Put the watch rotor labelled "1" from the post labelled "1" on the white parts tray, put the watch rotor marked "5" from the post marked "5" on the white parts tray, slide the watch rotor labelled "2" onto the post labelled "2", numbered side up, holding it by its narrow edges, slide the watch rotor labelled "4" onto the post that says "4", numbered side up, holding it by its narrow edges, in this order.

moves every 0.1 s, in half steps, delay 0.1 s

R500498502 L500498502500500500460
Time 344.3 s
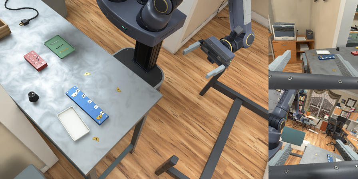C558 R443616450582507444451460423110e435572537 L567638365417506445445502584110e585570429

L490502501502500498460
L476506496506498494460
L455510491509494489500
L437514487513492485460
L420520482517492483463
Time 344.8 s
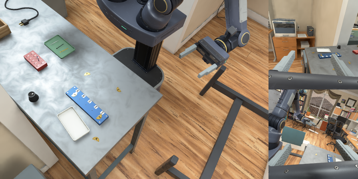C558 R443616450582507444451460423110e435572537 L560640363419513444443501582082e582568431

L410526479521492480500
L406530477520490478500
L406532475520488478500
L406536475520488478500
L408538475522490478500
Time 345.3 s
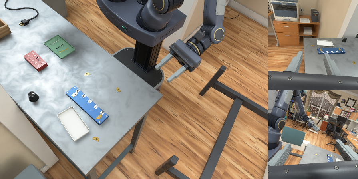C558 R443616450582507444451460423110e435572537 L536648356428537442436497577052e573563437

L412540473522490476500
L411542471520490476500
R502500502 L420540474519490481500
L434534479515492485500
L446530482513492485500
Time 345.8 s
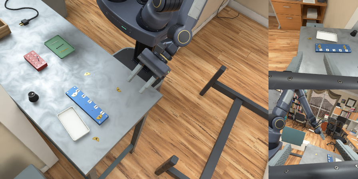C558 R443616450582507444451460423110e435572537 L514659349441560446430496571052e575566430

L453528484513494487500e486518451
L463522485509494491500e463508465
L467520488508496493500e444498476
L469518492508496493500e436494483
L473516492508496493500
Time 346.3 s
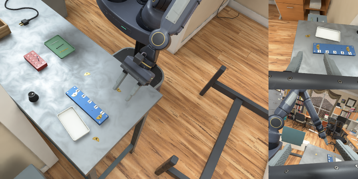C558 R443616450582507444451460423110e435573537 L503666345450570449426497568052e569569420

L475518490506496494500
L469524488507496491500
L459534483511494487500e393508486
L444544480515494485500
L446548478515492485500
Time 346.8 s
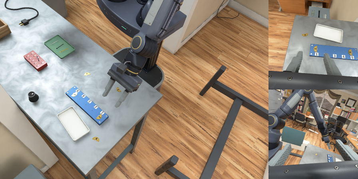C558 R443616450582507444451460423110e435572537 L494673342459578454424498565052e549569416

L450548480515492485500
L463540483511492487500
L475530488507496491500
L487516493506498496500
hold
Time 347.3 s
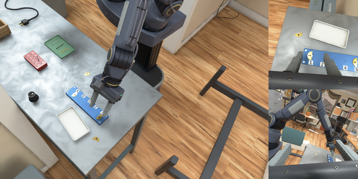C558 R443616450582507444451460423110e435572537 L484683337470587460420500560052e521577414

hold
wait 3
L502498502
R502498502 L502496502
hold
hold
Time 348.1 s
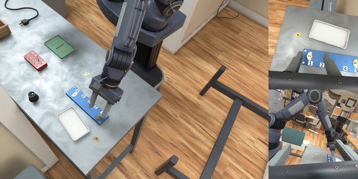C558 R443616450582507444451460423110e435572537 L484683337470587461420500560052e519578414

hold
L504506496500500500473
L505514492
L505526488
L503532490
L504530494
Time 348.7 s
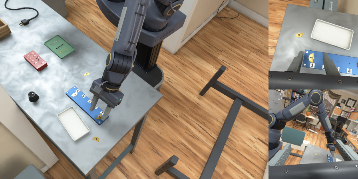C558 R443616450582507444451460423110e435572537 L484687335471587461420500560041e519580412

L502518498498500500500
L502510500
L502508502
L502506502
hold
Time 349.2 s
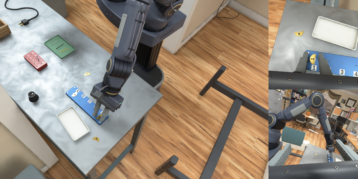C558 R443616450582507444451460423110e435572537 L484692334471587461420500560025e520583408

hold
hold
L500500502500500500486
hold
hold
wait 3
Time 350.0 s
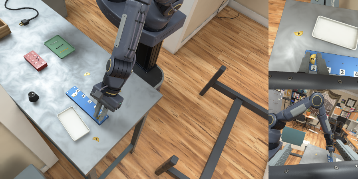C558 R443616450582507444451460423110e435572537 L484692334471587460420500560015e519583408

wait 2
L502496502
L502490502
L502482502
L500478502
L494478496
L483480491
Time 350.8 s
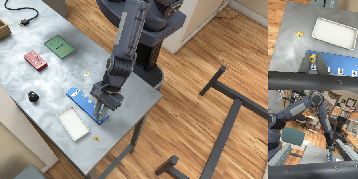C558 R443616450582507444451460423110e435572537 L484689334471587461420500560015e519582410

L471484482
L456488475
L443496468
L437504465
L444510470
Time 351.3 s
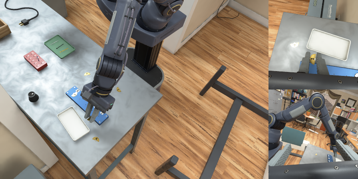C558 R443616450582507444451460423110e435572537 L475686329471587461420500560015e511586411

L454514475
L471516482
L483516489
L494510496
hold
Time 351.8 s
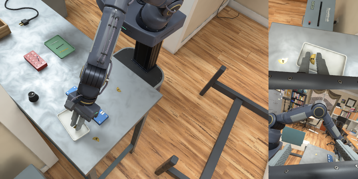C558 R443616450582507444451460423110e435572537 L464690323471587461420500560015e503596408

hold
hold
L502508500
L502518500
L502520502
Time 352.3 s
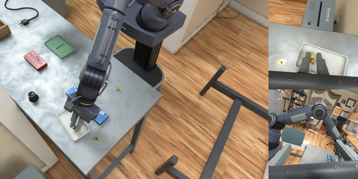C558 R443616450582507444451460423110e435572537 L464692323471587461420500560015e503596408

L500510502
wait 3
L502498500500500500510
L502498500500500500507
hold
hold
